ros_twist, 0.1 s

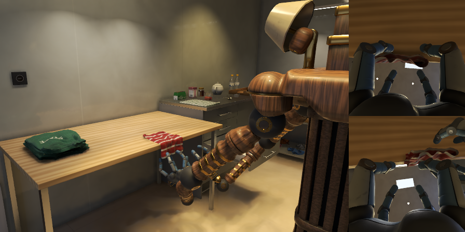R 714 -114 709, 72 21 67, -59 69 42, 88, tips 0 -54 179, 54 0 179, 0 54 179, -54 0 179. L 788 41 707, 65 -11 76, 59 70 -40, 100, tips 0 60 180, 60 0 179, 0 -60 179, -60 0 179. Base. Camera -276 1099 1319, 68 -70 -22, -72 -69 0

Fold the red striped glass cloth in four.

right_twist: {linear: {x: 0.017, y: 0.001, z: -0.006}, angular: {x: -0.01, y: -0.07, z: 0.01}}
right_gripper: {position: 0.090}
right_thumb: {thumb_x: 0.000, thumb_y: 0.000, thumb_z: 0.000}
right_index: {index_x: 0.000, index_y: 0.000, index_z: 0.000}
right_middle: {middle_x: 0.000, middle_y: 0.000, middle_z: 0.000}
right_ring: {ring_x: 0.000, ring_y: 0.000, ring_z: 0.000}
left_twist: {linear: {x: 0.052, y: -0.003, z: 0.034}, angular: {x: -0.01, y: -0.06, z: -0.02}}
left_gripper: {position: 0.100}
left_thumb: {thumb_x: 0.000, thumb_y: 0.000, thumb_z: 0.000}
left_index: {index_x: 0.000, index_y: 0.000, index_z: 0.000}
left_middle: {middle_x: 0.000, middle_y: 0.000, middle_z: 0.000}
left_ring: {ring_x: 0.000, ring_y: 0.000, ring_z: 0.000}
cmd_vel: {linear: {x: 0.000, y: 0.000}, angular: {z: 0.00}}
